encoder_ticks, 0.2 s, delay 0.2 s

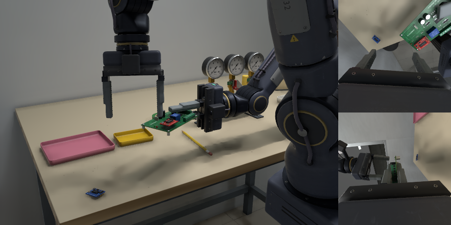R joints -29 71 19 98 -57 -48 90, 342 337 126, 0 100 -1, 0 -1 -100, 11. L joints 25 2 -5 104 -28 73 -45, 289 453 166, -19 7 -98, -41 -91 1, 92. Torso joints 502. Camera -314 653 388, 86 -39 -34, -42 -91 -1
1721,2853,2265,3160,1399,1503,3076,11,2332,2070,1986,3233,1735,2878,1540,92,502

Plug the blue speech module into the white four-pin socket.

1721,2853,2266,3160,1399,1503,3076,0,2384,2211,1921,3090,1764,2970,1744,54,502
